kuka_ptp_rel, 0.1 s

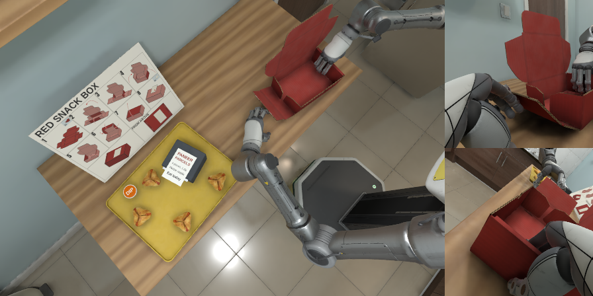R joints 38 48 -47 105 85 -60 -41, 570 -147 17, 0 7 -100, 5 100 7, 3, tips 18 43 132, 27 63 134, 7 62 134, -11 61 131. L joints 9 27 2 105 84 -68 -18, 571 216 52, -3 -68 -73, -78 48 -41, 66, tips 12 -10 134, 24 -92 135, 7 -92 135, -11 -93 131. Torso joints 777. Base. Camera 460 568 939, 18 -18 -97, -71 -71 0

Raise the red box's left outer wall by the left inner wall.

R: PTP_REL {A1 1.75, A2 -0.80, A3 -2.22, A4 0.31, A5 -3.33, A6 -2.45, A7 3.70}
R: GRIP(0.0)
L: PTP_REL {A1 -0.08, A2 0.04, A3 -0.01, A4 0.40, A5 -0.10, A6 -0.01, A7 0.36}
L: GRIP(71.4)
L: SET_thumb({thumb_x -1.1, thumb_y 2.3, thumb_z 0.0})
L: SET_index({index_x 0.1, index_y -3.5, index_z 0.1})
L: SET_middle({middle_x 0.0, middle_y -2.3, middle_z 0.0})
L: SET_ring({ring_x 0.0, ring_y -2.3, ring_z 0.0})
